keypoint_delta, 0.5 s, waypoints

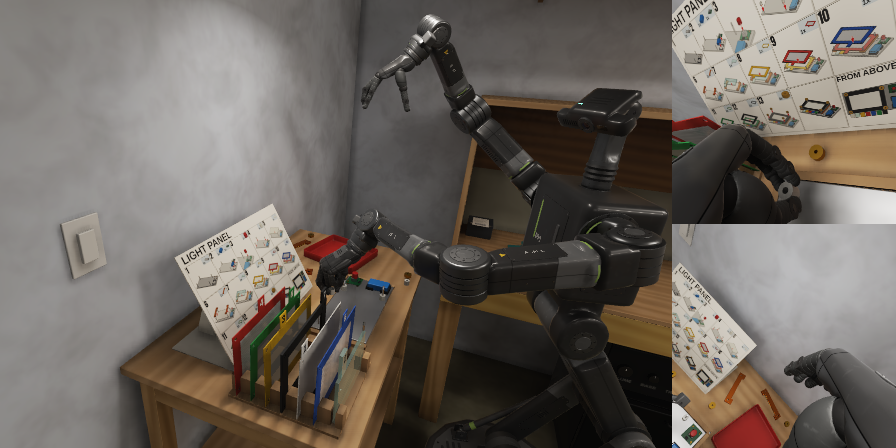R 147 82 1112, 0 100 0, -99 0 12, 96, tips 15 -12 123, 21 106 124, 4 106 125, -13 107 122, -28 104 102. L 22 565 915, 0 100 1, 97 0 24, 9, tips 15 -33 124, 24 -55 126, 6 -59 125, -10 -43 56, -22 -41 51. Base. Camera 656, 2 37 93, 100 -6 0

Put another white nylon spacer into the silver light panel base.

R500501500501499501501500501 L473506455488500499508500497t500492498i499504498m501504499r500501500l501502502 B500500500
